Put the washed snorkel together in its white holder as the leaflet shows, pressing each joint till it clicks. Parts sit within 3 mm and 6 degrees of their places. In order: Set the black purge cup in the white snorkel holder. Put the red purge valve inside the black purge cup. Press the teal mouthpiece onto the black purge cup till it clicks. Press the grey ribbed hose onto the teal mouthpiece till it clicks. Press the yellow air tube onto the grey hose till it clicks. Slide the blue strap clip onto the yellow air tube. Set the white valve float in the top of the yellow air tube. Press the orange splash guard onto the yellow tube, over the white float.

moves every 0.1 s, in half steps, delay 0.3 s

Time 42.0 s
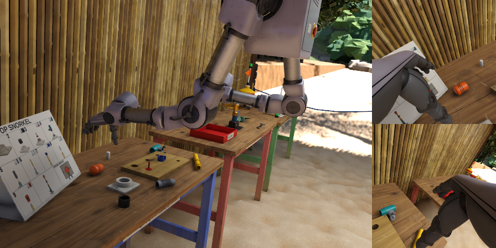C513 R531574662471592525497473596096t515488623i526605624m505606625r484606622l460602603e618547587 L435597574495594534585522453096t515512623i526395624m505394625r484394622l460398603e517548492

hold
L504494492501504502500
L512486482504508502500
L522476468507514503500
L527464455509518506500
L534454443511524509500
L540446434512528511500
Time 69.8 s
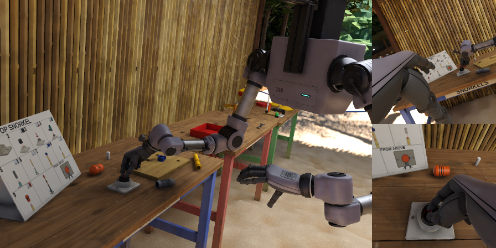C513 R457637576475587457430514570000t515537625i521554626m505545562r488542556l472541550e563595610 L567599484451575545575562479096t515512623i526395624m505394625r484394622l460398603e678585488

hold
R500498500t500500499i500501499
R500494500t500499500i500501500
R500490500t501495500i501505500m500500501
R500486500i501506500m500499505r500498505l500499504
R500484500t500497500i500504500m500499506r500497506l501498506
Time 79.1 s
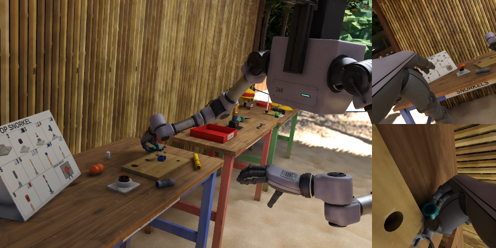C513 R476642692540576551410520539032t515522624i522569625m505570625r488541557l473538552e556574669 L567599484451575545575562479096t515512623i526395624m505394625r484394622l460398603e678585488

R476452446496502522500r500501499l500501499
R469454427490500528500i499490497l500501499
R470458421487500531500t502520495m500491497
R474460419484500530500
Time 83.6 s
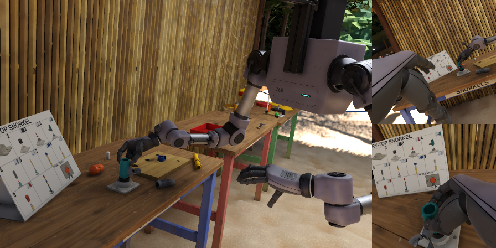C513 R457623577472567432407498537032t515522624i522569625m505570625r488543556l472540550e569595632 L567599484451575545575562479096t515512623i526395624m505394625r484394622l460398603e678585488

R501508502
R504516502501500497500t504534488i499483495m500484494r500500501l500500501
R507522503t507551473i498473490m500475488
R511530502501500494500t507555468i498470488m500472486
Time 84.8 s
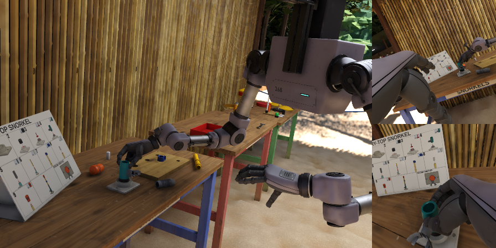C513 R457626577472567431407499537030t518525624i522570625m505570625r488543556l472540551e571595632 L566599484450574545575563479096t515512623i526395624m505394625r484394622l460398603e678585488

R519554504t504552470i497469487m500471486l500500499
R516538501503502491500t503546477i498472490m500475489
R510522500503500493500t501540482i498476492m500479491
R503506498502500496500t500533487i498480494m500482493
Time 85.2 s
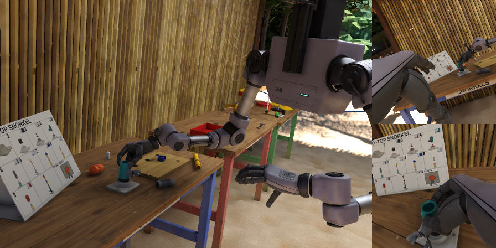C513 R457626577472567431407498537030t519525624i523570625m505570625r488543556l472540551e571595632 L566599484450574545575563479096t515512623i526395624m505394625r484394622l460398603e678585488

R498494497500500500500t500529490i499482495m500484494
R498490497t500527492i499484496m500486496
R497488499t501525493i499486497m500487496
Rt502524493i499487497m500488496
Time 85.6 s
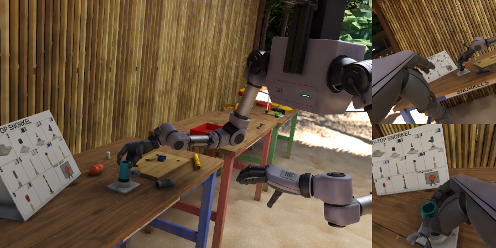C513 R457625577472567431407498536031t516523624i522569625m505570625r488543556l472540550e570596632 L567599484451575545575562479096t515512623i526395624m505394625r484394622l460398603e678585488

R500496500t503524493m500489496
Rt503523494i499488497
Ri499489497m500490497
Rt503522494
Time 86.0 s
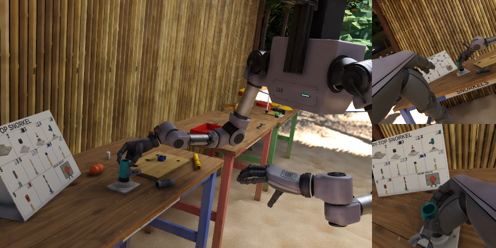C513 R457623577472567431407499536032t516523624i522569626m505569625r488543556l472540550e569595632 L567599484451575545575562479096t515512623i526395624m505394625r484394622l460398603e678585488

R500506500
R500514500
R500512500
R500506500
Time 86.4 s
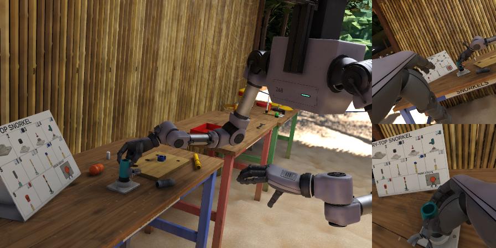C513 R457624577472567431407498536032t517522624i522569626m505569625r488543556l472540550e569595632 L567599484451575545575562479096t515512623i526395624m505394625r484394622l460398603e678585488

hold
hold
Rt502515497i499492498m500493498
R500500500t500504499i500498499m500498499
Rt499500500i500501500m500501500
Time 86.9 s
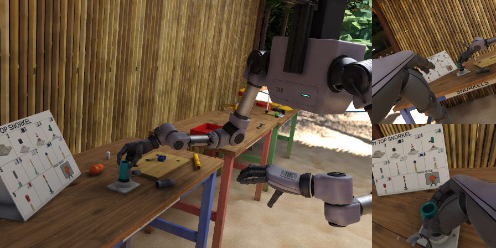C513 R457625577472567431407498536032t518522624i522569626m505569625r488543556l472540550e570595632 L567599484451575545575562479096t515512623i526395624m505394625r484394622l460398603e678585488

Rt499500500
R499500498t500499500i500501500m500501500
Ri500501500m500501500
R502496503t500497500i500503500m500504500
R504492509t499494500i501508500m500507500r500499503l500499503
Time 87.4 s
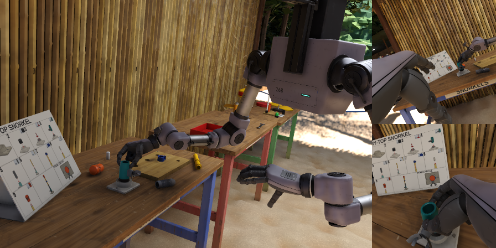C513 R457625577472567431407498536036t517520625i523570626m505571625r488543556l472540550e569595632 L567599484451575545575562479096t515512623i526395624m505394625r484394622l460398603e678585488

R506486515t499492500i501510500m500509500r500497506l501498505
R507482517t499494500m500507500r500498507l501498506
R507482517t499497500r500499506l500499505
R507486517r500500504l500500504
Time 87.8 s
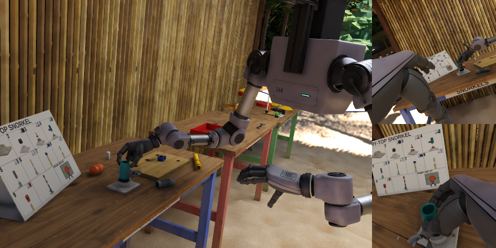C513 R458624578472567432407498536046t517516625i523576626m505576625r488542557l472539552e570595634 L567599484451575545575562479096t515512623i526395624m505394625r484394622l460398603e678585488

R504490509t499500500r500500503l500500502
hold
hold
hold
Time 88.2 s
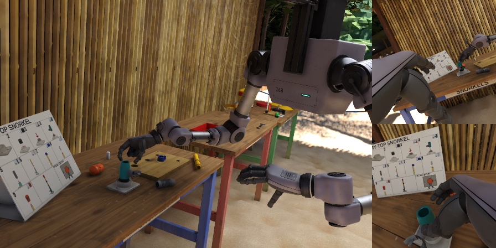C513 R459620582472567432407498536055t516511625i524581626m505582625r489540565l473538559e571594639 L567599484451575545575562479096t515512623i526395624m505394625r484394622l460398603e678585488

R503500505503502498500t500502500i500498500m500498500
R507498510507506493500i500499500m500499500
R511498512509508489500t500507499i500497499m500497499r500500499
R516498513512510489500t500501500i500498500m500499500r500499500
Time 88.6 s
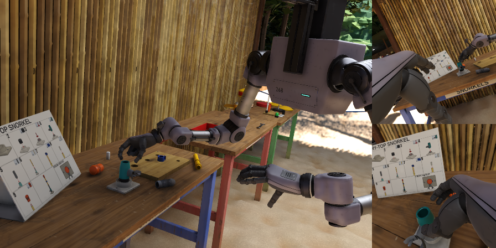C513 R459620582472568432407499537055t515512625i524581626m505581625r489540566l473538559e571594639 L567599484451575545575562479096t515512623i526395624m505394625r484394622l460398603e678585488

R521496517514512488500t500502500i500498500m500498500
R528494520516514484500t500499500r500500501
R535496522518516480500
R542496522520516479500
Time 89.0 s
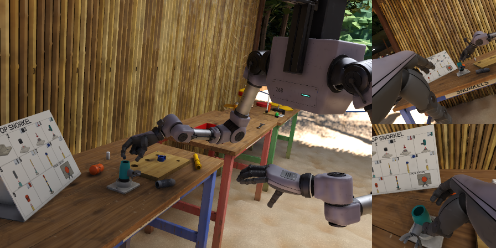C513 R463620586473576441410503544049t515515624i523578626m505579625r489540566l473538559e572594639 L567599484451575545575562479096t515512623i526395624m505394625r484394622l460398603e678585488

R548500518523516477500
R555504513524516474500i500501500
R556510508521514474500
R558516504521512471500
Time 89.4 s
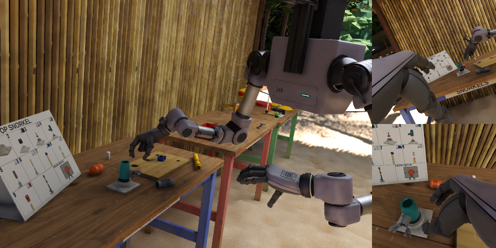C513 R472619591479587456418509556048t515515624i523578626m505578625r489540567l473538559e575596634 L567599484451575545575562479096t515512623i526395624m505394625r484394622l460398603e678585488

R554518502523510470500
R550518499524510471500
R548520499524510471500
R545518498521508471500
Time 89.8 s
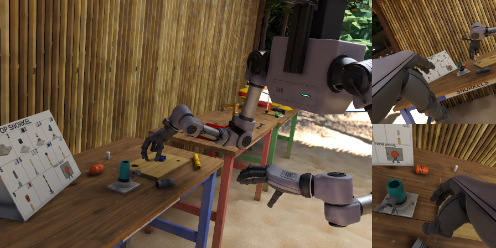C513 R484622593492595470425515565049t515515624i523579625m505578625r489540567l473538559e578598622 L567599484451575545575562479096t515512623i526395624m505394625r484394622l460398603e678585488

R542516498521508474500
R537516497520506476500
R529518492517506479500
R520522491513504484500
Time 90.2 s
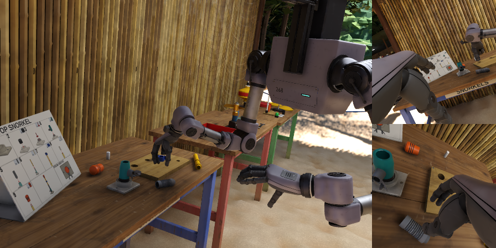C513 R495626594511598486433518572049t515515624i523579625m505578625r489540567l473538559e579598611 L567599484451575545575562479096t515512623i526395624m505394625r484394622l460398603e678585488

R509526489506502491500
R500524490
R498514494
R498506497
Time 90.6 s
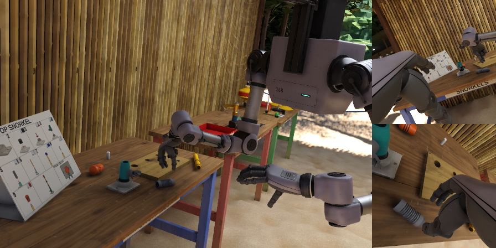C513 R501631592525597497439518577049t515515624i523579625m505578625r489540567l473538559e578597605 L567599483451575545575562479096t515512623i526395624m505394625r484394622l460398603e678585488

hold
hold
R497516495500502500500
R493534490500504500500
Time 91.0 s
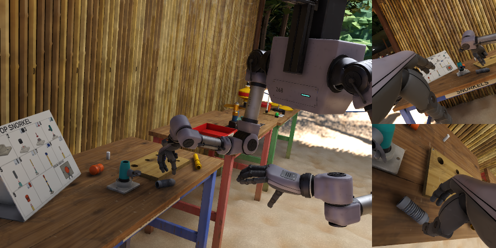C513 R501633591525597496439518577049t515515624i523579625m505578625r489540567l473538559e578597604 L567599484451575545575562479096t515512623i526395624m505394625r484394622l460398603e678585488

R493540486
R494536487500502500500
R495530489
R494522492
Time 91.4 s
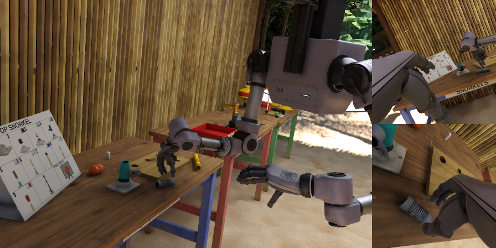C513 R500638590525597496440519578049t515515624i523579625m505578625r489540567l473538559e578597603 L567599484451575545575562479096t515512623i526395624m505394625r484394622l460398603e678585488

R497514495
R498510497
hold
hold
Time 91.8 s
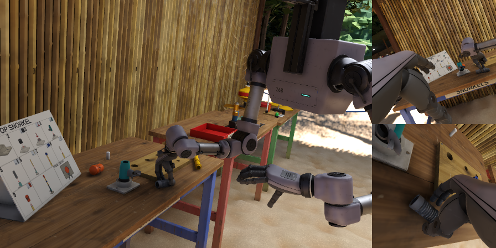C513 R499644588525597496441519579049t515515624i523579625m505578625r489540567l473538559e577597602 L567599484451575545575562479096t515512623i526395624m505394625r484394622l460398603e678585488

hold
Rt500503500i500496500m500497500
Rt500505500i500495500m500495500
Ri500495500
Rt500504500i500495500m500495500
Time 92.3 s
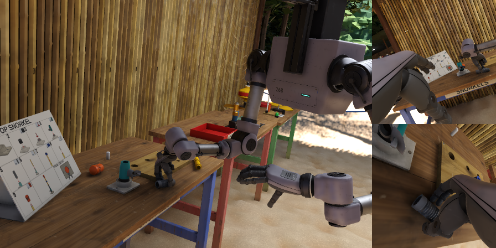C513 R499644587525597496441518579045t515516624i523576625m505577625r489540567l473538559e577597602 L567599484451575545575562479096t515512623i526395624m505394625r484394622l460398603e678585488

Rt500504500i500495500m500495500
Ri499495500m500495500
Rt500504500i499495500m500495500
Rt500504500i499494500m500495500
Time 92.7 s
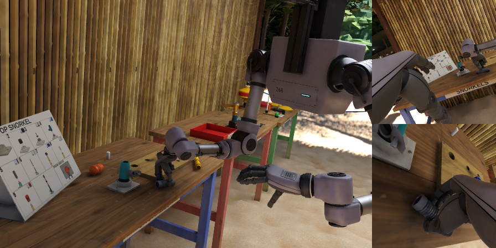C513 R499644587525597496441519579033t515522624i523570625m505570625r489540567l473538559e577597602 L567599484451575545575562479096t515512623i526395624m505394625r484394622l460398603e678585488

Rt500499500i500499500m500495500
Rt500504499i500497499m500499499r500500499
Rt501513497i500494498m500497498r500500497l500500499
Rt502520495i499491497m500494497l500500497
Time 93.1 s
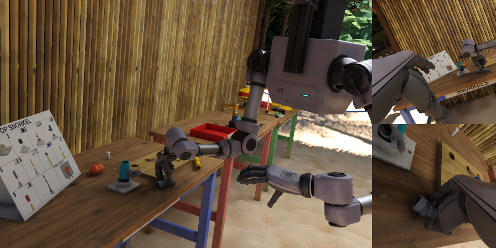C513 R499644587525597496441519579030t515521625i522567626m505565626r489540566l473538559e577597602 L567599484451575545575562479096t515512623i526395624m505394625r484394622l460398603e678585488

Rt502521495i499490497m500492497r500500497
Ri499489497m500491497r500500497l500500498
Rr500500497l500500498
Rr500500497l500500498
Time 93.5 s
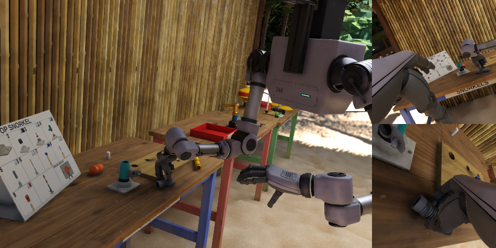C513 R499644587525597496441519579027t515525624i522566625m505566625r489540563l473538557e577597602 L567599484451575545575562479096t515512623i526395624m505394625r484394622l460398603e678585488

Rr500500497l500500498
R500492500
R500480500r500501498l500501498
R497470502497500502500
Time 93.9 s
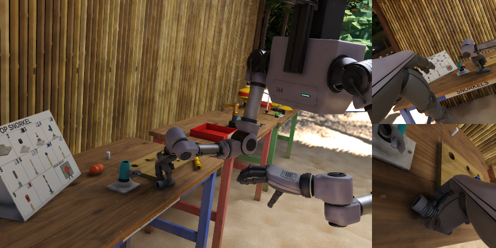C513 R499644587525597496441519579026t515525624i522566625m505566625r489540559l473538554e577597602 L567599484451575545575562479096t515512623i526395624m505394625r484394622l460398603e678585488

R492466503491500504500
R485466506483500504500r500501499l500501499
R478470507476498507500
R475472505472496509500
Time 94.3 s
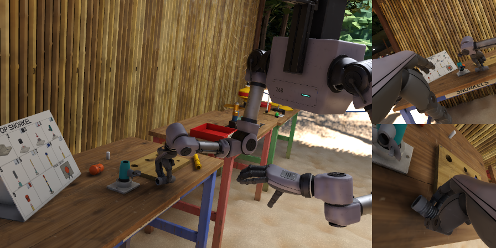C513 R497638588523597491441521578026t515525624i522566625m505566625r488541557l473539552e577597603 L567599483451575545575562479096t515512623i526395624m505394625r484394622l460398603e678585488

R476470500468494510500r500501499l500501499
R476466493468490510500
R473466489469486511500
R474466486469482511500
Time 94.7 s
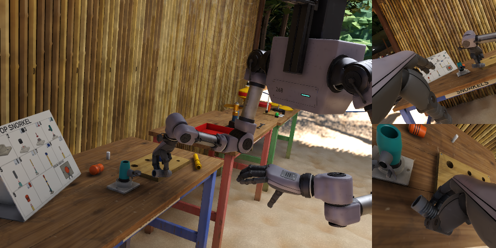C513 R492632588518595473437532571026t515525624i522566625m505566625r488542556l472540551e574598613 L567599484451575545575562479096t515512623i526395624m505394625r484394622l460398603e678585488

R477466484472482509500
R475466481472480509500
R473466478472478509500
R471468479474476511500
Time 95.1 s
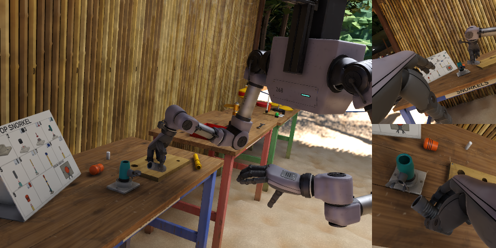C513 R486623583515587453425541552026t515525624i522566625m505566625r488543556l472540551e570596625 L567599484451575545575562479096t515512623i526395624m505394625r484394622l460398603e678585488

R471470479474478511500
R468472481474478511500
R464472483474478511500
R462472487474478511500
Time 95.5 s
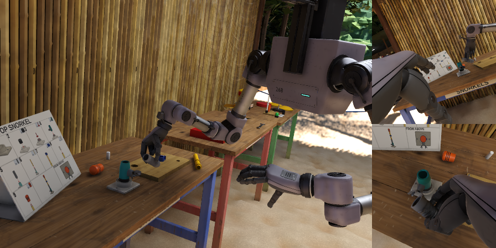C513 R480616578518578439415543530026t515525624i522566625m505566625r488543556l472540551e564593636 L567599484451575545575562479096t515512623i526395624m505394625r484394622l460398603e678585488

R460474491475478513500
R456474496472480512500
R452474501470484513500
R450476508470484513500
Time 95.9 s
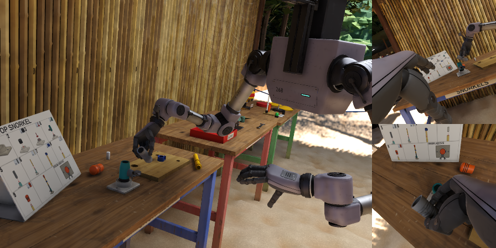C513 R473610575523568430409540509026t515525624i522566625m505566625r488543556l472540551e556587647 L567599484451575545575563479096t515512623i526395624m505394625r484394622l460398603e678585488

R453482513471486510500
R457490515468486510500
R464496515468488510500
R475500513469490511500
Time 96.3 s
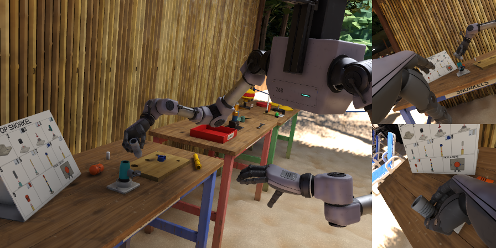C513 R462604575528551419406531487026t515525624i522566625m505566625r488543556l472540551e547579655 L567599484451575545575563479096t515512623i526395624m505394625r484394622l460398603e678585488

R485502506471492510500
R491504501474494511500
R494502499474494511500
R496500498475496513500
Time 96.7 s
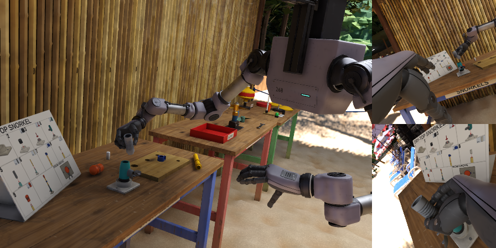C513 R458604577531534411405518474026t515525624i522566625m505566625r488543556l472540551e542574657 L567599484451575545575562479096t515512623i526395624m505394625r484394622l460398603e678585488

R496498498477500513500
R496502498481502511500
R494510499484502509500
R496518501492502506500
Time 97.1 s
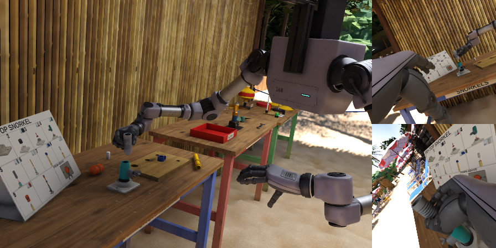C513 R457603577530521407405505470026t515525624i522566625m505566625r488543556l472540551e541574655 L567599484451575545575562479096t515512623i526395624m505394625r484394622l460398603e678585488

R498524501497502502500
R500520500
R502510499
hold
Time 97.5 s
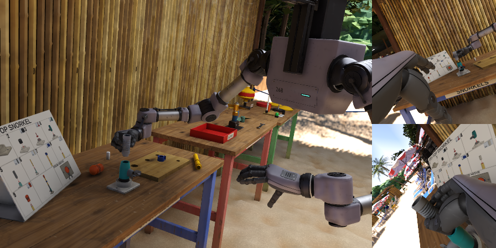C513 R456607577528515405404499471026t515525624i522566625m505566625r488543556l472540551e540576651 L567599484451575545575562479096t515512623i526395624m505394625r484394622l460398603e678585488

hold
hold
R498508501
R498514501501498502500
R500514500
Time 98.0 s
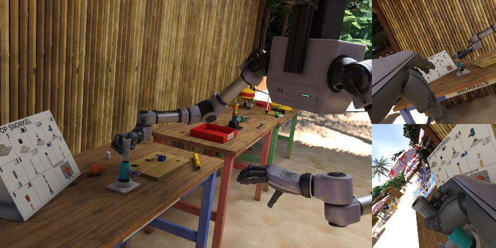C513 R456608576528515405404499471026t515525624i522566625m505566625r488543556l472540551e540576651 L567599484451575545575562479096t515512623i526395624m505394625r484394622l460398603e678585488

R500512500
R500514500
R500514500
R502510499
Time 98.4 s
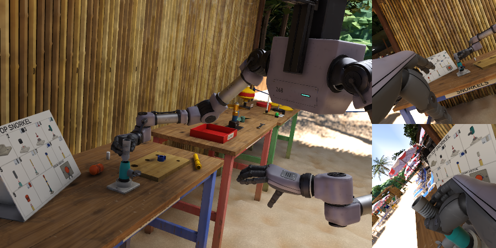C513 R456611577529516406404498471026t515525624i522566625m505566625r488543556l472540551e539577649 L567599484451575545575562479096t515512623i526395624m505394625r484394622l460398603e678585488

R500508500
hold
hold
hold
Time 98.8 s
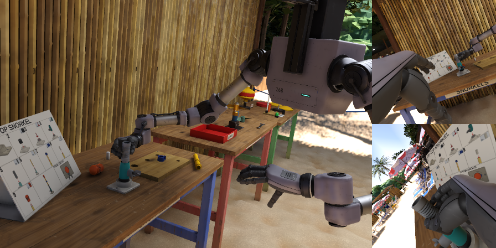C513 R456613577529516406404498471026t515525624i522566625m505566625r488543556l472540551e538577647 L567599484451575545575562479096t515512623i526395624m505394625r484394622l460398603e678585488

R500500500t505534487i499482494m500484493r500500501l500500501
R500502500t508550473i498472488m500476487
R501508502t509554467i497469486m500473485
R503512501502500499500t509554467i497468486m500472485
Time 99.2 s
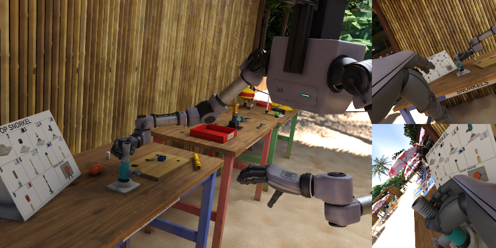C513 R456613577529516406404498471026t515525624i522566625m505565625r488543556l472540551e538577647 L567599484451575545575562479096t515512623i526395624m505394625r484394622l460398603e678585488

R506518501r500500499l500500499
R508524502503502498500i497467485
R511530505t506552467
R513534505504500495500
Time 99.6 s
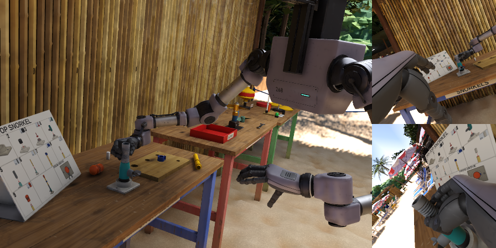C513 R456614577529516406404498471024t518527624i522567626m505565625r488543556l472540551e538577646 L567599484451575545575563479096t515512623i526395624m505394625r484394622l460398603e678585488

R512532504
hold
hold
R511520502503500498500t503551469i497469486m500473486
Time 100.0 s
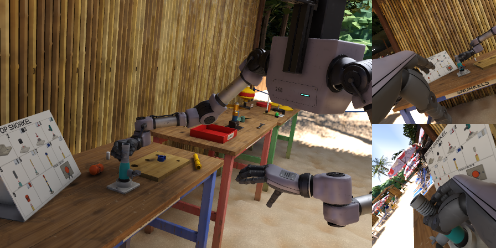C513 R456615577529516405404499471024t520527624i522566626m505566625r488543556l472540551e538577646 L566599484451574545575563479096t515512623i526395624m505394625r484394622l460398603e678585488

R506510501502500499500t502545476i498472489m500476489
R504502499502500499500t501539482i498476491m500480491r500501499
R502496499502500499500t500532487i498480493m500483493
R500492500t499528490i499482494m500485494
R500490500t500526491i499484495m500486495
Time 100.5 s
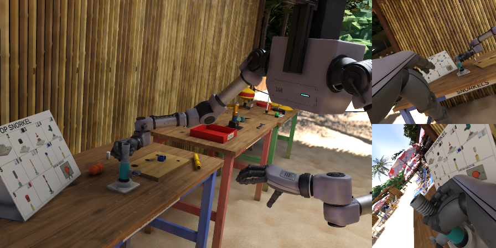C513 R456615577528516405404498471024t519527624i522567626m505566625r488543555l472540551e538577646 L567599484451575545575563479096t515512623i526395624m505394625r484394622l460398603e678585488

Rt501524492i499485495m500487495r500499501
Rt501523493i499486496m500488496
Rt501522493i499487496
Rt501522494m500489496
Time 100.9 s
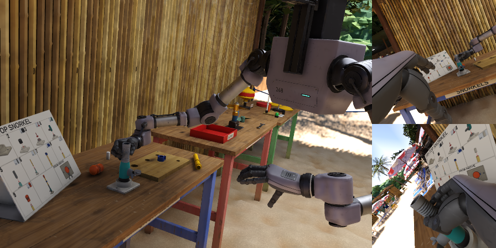C513 R456613577528516406404499471025t518526624i522566626m505566625r488543555l472540551e539577647 L567599484451575545575562479096t515512623i526395624m505394625r484394622l460398603e678585488

Rt501521494i499488497m500490496
R500506500
R500512500
R499510498t502521494
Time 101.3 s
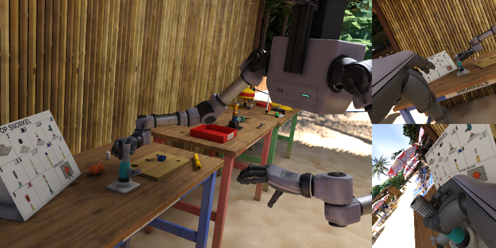C513 R456614577529516406404499471026t518525624i522566626m505566625r488543556l472540551e538577647 L567599484451575545575562479096t515512623i526395624m505394625r484394622l460398603e678585488

hold
hold
hold
R503502501t500511498i499494499m500495499
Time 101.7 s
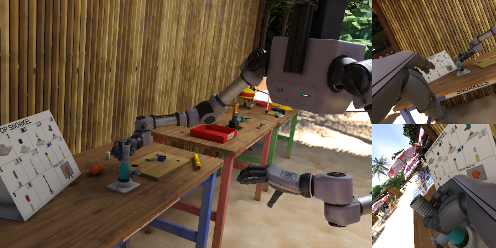C513 R456615577529516405404499471026t519525624i522566626m505565625r488543556l472540551e538577646 L567599484451575545575563479096t515512623i526395624m505394625r484394622l460398603e678585488

Rt499500500i500499500m500499500
Rt500499500i500501500m500501500
R500500500
Ri500501500m500501500
Rt500499500i500501500m500501500
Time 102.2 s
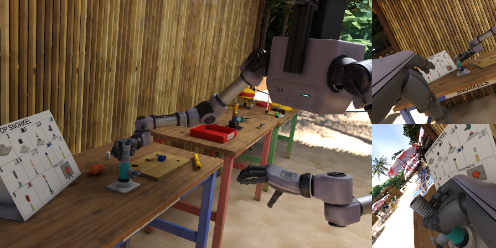C513 R456615577529516405404499471030t519523624i522568626m505567626r488543556l472540551e538577646 L567599484451575545575562479096t515512623i526395624m505394625r484394622l460398603e678585488

R499500506t500496500i501505500m500505500
R496498512t498491499i501509499m500509499r500498505l500499504
R494496519t497493500i501509499m500509500r500499505
R491496526t497497500i500505499m500505500r500499505l500499504
R492496527t498501500r500499505l500499504
